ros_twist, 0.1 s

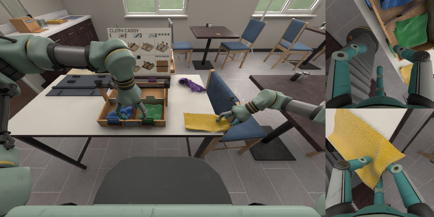R 473 -344 0, 2 59 -81, -3 -81 -59, 11, tips 0 -30 144, 5 -1 148, -5 -1 147. L 409 120 164, 0 0 -100, 100 1 0, 70, tips 0 43 146, 37 -21 146, -37 -21 147. Base. Head 0 48. Camera 105 -3 535, 67 0 -75, 0 -100 0

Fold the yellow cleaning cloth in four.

right_twist: {linear: {x: 0.004, y: 0.000, z: 0.016}, angular: {x: 0.00, y: 0.00, z: 0.00}}
right_gripper: {position: 0.022}
right_thumb: {thumb_x: 0.000, thumb_y: -0.027, thumb_z: 0.018}
right_index: {index_x: 0.140, index_y: 0.081, index_z: 0.082}
right_middle: {middle_x: -0.132, middle_y: 0.076, middle_z: 0.081}
left_twist: {linear: {x: 0.000, y: 0.000, z: 0.000}, angular: {x: 0.00, y: 0.00, z: 0.00}}
left_gripper: {position: 0.070}
left_thumb: {thumb_x: 0.000, thumb_y: 0.000, thumb_z: 0.000}
left_index: {index_x: 0.000, index_y: 0.000, index_z: 0.000}
left_middle: {middle_x: 0.000, middle_y: 0.000, middle_z: 0.000}
cmd_vel: {linear: {x: 0.000, y: 0.000}, angular: {z: 0.00}}
head: {pan: 0.00, tilt: 0.00}
